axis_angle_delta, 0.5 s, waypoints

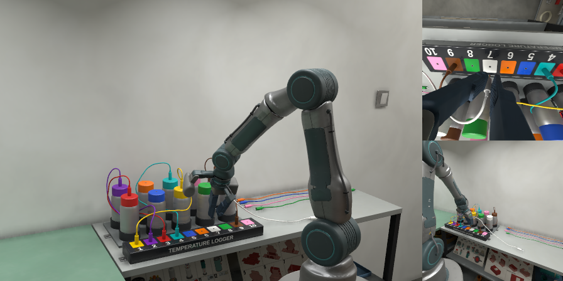R 497 7 107, 35 -12 -93, 46 88 6, 11. Base. Camera -544 979 691, 72 -66 -22, -67 -74 3

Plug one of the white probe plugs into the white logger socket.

position: 0.0 0.0 -1.6; rotation: 0.82 -0.45 -0.34 0.3; gripper: 0.0
base: 0.0 0.0 0.0
